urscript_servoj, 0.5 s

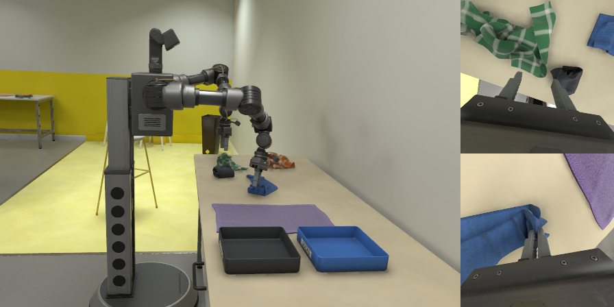R joints 92 6 -125 78 -74 15 15, 520 -189 868, -19 -26 -95, -56 -77 32, 5. L joints 108 29 -123 127 -62 -2 13, 418 216 957, 0 0 -100, 18 -98 0, 60. Torso joints 781. Base. Camera 139 -1819 1385, 15 96 -22, 99 -14 5
servoj([1.6072, 0.1124, -2.1903, 1.3527, -1.2920, 0.2575, 0.2677]) # right
rq_move(244) # right
servoj([1.8767, 0.5113, -2.1390, 2.2186, -1.0792, -0.0267, 0.2303]) # left
rq_move(116) # left
set_torso([0.781])
set_base([0.000, 0.000, 0.0000])

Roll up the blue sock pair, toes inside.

servoj([1.6042, 0.0853, -2.2040, 1.3193, -1.3076, 0.2804, 0.2572]) # right
rq_move(240) # right
servoj([1.8743, 0.5131, -2.1404, 2.2179, -1.0778, -0.0293, 0.2276]) # left
set_base([0.000, 0.000, -0.0001])
